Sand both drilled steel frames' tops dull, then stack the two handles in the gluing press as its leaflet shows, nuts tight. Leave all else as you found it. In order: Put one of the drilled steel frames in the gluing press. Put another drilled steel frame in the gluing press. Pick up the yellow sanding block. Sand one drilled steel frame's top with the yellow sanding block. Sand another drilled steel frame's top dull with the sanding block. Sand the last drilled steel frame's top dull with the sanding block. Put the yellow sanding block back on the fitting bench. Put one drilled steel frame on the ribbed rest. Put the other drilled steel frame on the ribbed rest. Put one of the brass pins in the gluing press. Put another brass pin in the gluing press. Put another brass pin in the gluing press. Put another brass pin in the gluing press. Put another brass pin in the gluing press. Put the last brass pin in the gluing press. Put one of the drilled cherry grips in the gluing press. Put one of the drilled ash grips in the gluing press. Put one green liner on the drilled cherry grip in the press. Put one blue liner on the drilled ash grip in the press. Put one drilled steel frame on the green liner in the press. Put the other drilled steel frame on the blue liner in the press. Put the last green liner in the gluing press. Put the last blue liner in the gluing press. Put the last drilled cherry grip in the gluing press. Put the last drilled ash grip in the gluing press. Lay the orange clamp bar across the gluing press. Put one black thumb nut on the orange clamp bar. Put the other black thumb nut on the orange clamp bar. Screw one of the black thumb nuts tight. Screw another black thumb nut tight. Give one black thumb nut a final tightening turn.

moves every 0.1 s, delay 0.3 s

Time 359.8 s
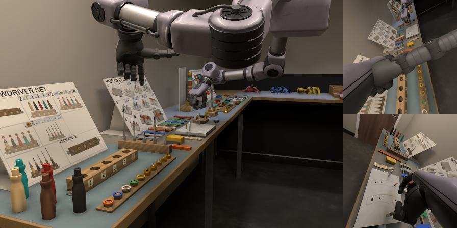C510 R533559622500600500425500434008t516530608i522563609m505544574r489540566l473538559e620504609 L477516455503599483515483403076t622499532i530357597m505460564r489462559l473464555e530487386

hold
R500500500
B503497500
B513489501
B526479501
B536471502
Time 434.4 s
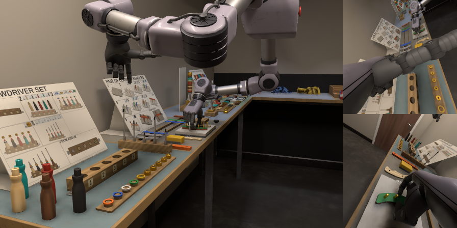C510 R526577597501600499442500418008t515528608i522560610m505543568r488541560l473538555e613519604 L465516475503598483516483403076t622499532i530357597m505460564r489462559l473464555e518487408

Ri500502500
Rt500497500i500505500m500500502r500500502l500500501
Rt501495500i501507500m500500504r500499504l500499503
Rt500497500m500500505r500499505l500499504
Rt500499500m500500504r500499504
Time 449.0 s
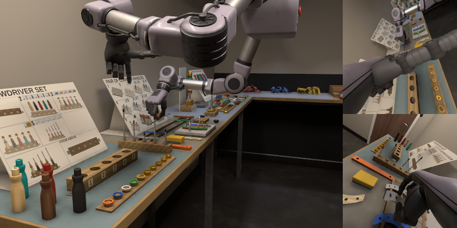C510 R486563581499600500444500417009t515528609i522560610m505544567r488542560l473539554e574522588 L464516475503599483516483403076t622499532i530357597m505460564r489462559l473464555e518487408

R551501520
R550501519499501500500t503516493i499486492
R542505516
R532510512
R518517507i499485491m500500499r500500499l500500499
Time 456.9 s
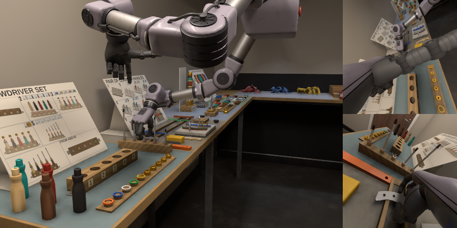C510 R469582564500600500445500417011t515527609i522564610m505544574r489540566l473537559e557517578 L465516475503599483516483403076t622499532i530357597m505460564r489462559l473464555e518487408

Rt501509496i499492495m500500497r500500497l500500498
Rt502515494i499490493
Rm500500497r500500497l500500497
Rt502516494i499487493m500500497r500500497
Rm500500497l500500498
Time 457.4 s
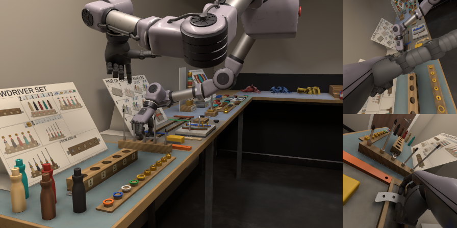C510 R469581564500600500445500417010t515527608i522560609m505544572r489540564l473537558e557517578 L465516475503599483516483403076t622499532i530357597m505460564r489462559l473464555e518487408

Ri499486493m500500497r500500497l500500498
Rm500500497l500500498
R500492500m500500497r500501497l500501498
R500478500
R502464503i499486491m500500497r500501498l500501498
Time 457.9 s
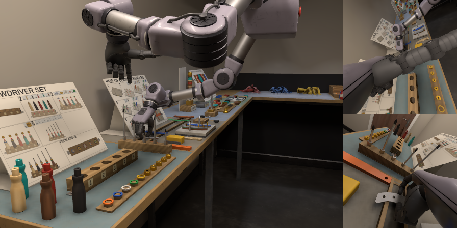C510 R469581564500600500445500417009t514528608i522561610m505544568r489541560l473537555e557517578 L465516475503599483516483403076t622499532i530357597m505460564r489462559l473464555e518487408

R509456507
R520461515500501499500m500501498r500501499l500501498
R532477524
R541491531
R544499533
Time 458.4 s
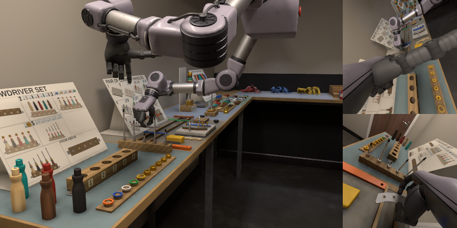C510 R471566566499600500444500417009t514528609i522561610m505544563r488542557l473539552e560519577 L465516475503599483516483403076t622499532i530357597m505460564r489462559l473464555e518487408

R545500534500501500500
R545500534
R544500534500501499500
R544500534
R543501533
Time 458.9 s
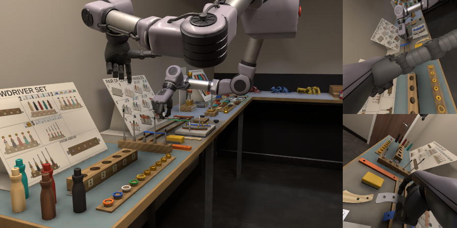C510 R492562582499600500443500418009t514528609i522561610m505545563r488542556l472539551e578523588 L465516475503599483516483403076t622499532i530357597m505460564r489462559l473464555e518487408

R544501533500501500500
R543501533
R543500533500501500500
R540503531
R533507525
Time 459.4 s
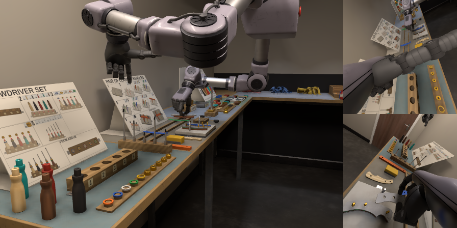C510 R515562600500600500442500419009t514528609i522561610m505545563r488542556l472539551e601520606 L465516475503599483516483403076t622499532i530357597m505460564r489462559l473464555e518487408

R522514516
R511520508
R503518502
R500510500
hold
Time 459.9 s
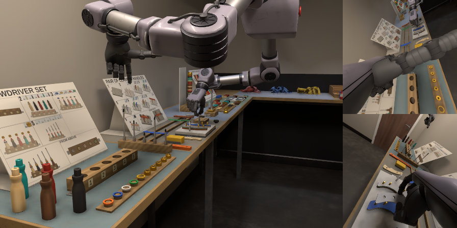C510 R531566613500600500441500419009t514528609i522561610m505545563r488542556l472539551e618510619 L465516475503599483516483403076t622499532i530357597m505460564r489462559l473464555e518487408

hold
Rt504515493r500501499l500501500
R501501500
R502504500
R502507500
R501507500
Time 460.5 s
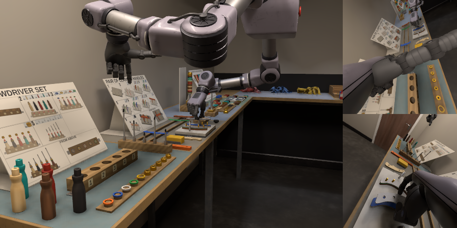C510 R531570613500600500441500419010t514528609i522561610m505545563r488543556l472540551e618511618 L465516475503598483516483403076t622499532i530357597m505460564r489462559l473464555e518487408

R500505500
R500505500
R500504500
hold
hold
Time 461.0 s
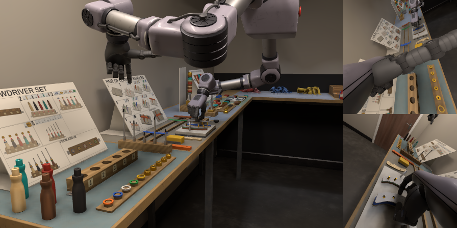C510 R532573613500600500441500419010t514528609i522561610m505545563r488543555l472540551e618512616 L465516475503598483516483403076t622499532i530357597m505460564r489462559l473464555e518487408

hold
hold
R500504500
R500508500
R500507499
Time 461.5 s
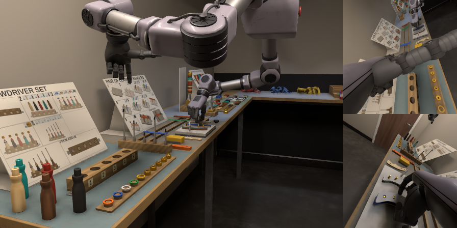C510 R532574613500600500441500419010t515528609i522561610m505545563r488543555l472540551e618512616 L465516475503598483516483403076t622499532i530357597m505460564r489462559l473464555e518487408

R500503500
hold
hold
hold
Rt503512496i499489494
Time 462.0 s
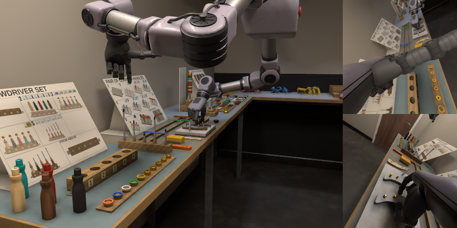C510 R532576613500600500441500419010t515528609i522561610m505545563r488543555l472540551e617513615 L465516475503598483516483403076t622499532i530357597m505460564r489462559l473464555e518487408

Rt501504499i500496498
Rt500499500i500501500
hold
Rt500498500i500502500
Rt500497500i500505500m500499503r500499502l500499502
